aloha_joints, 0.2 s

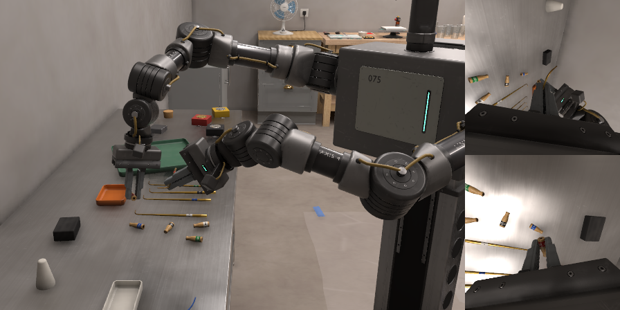R joints 110 43 -123 81 -64 10 -123, 631 -426 91, 19 0 -98, 93 -31 18, 13. L joints 71 -11 -61 68 -46 -30 -16, 620 -271 170, 40 -74 -54, 30 -45 84, 2. Torso joints 712. Camera 1188 543 606, -64 -69 -35, -73 68 0
[1.236, -0.189, -1.056, 1.180, -0.804, -0.519, -0.277, 0.02, 1.914, 0.744, -2.149, 1.415, -1.119, 0.170, -2.143, 0.12, 0.712]

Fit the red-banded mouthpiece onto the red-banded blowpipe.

[1.204, -0.191, -1.068, 1.194, -0.750, -0.563, -0.266, 0.00, 1.988, 0.951, -2.118, 1.727, -1.175, 0.008, -1.913, 0.00, 0.712]
